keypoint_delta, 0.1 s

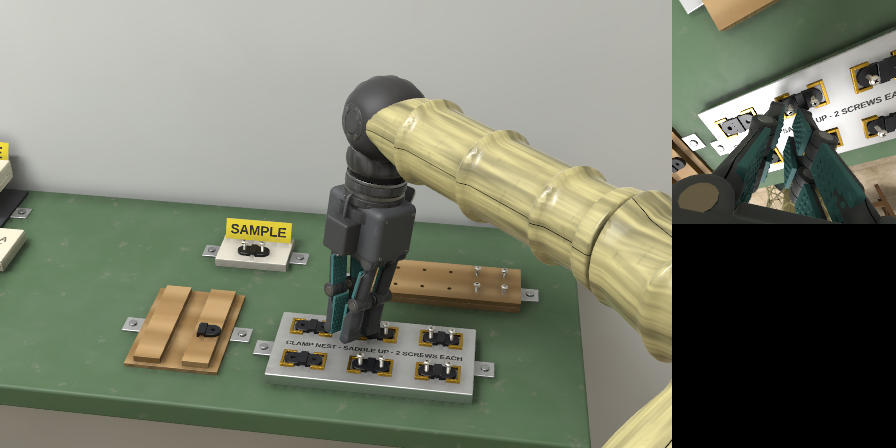R 22 687 886, -13 98 -12, 66 0 -75, 12. Camera 1533, 0 54 84, 100 0 0

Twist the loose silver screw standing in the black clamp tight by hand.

R500500501500501495504501499
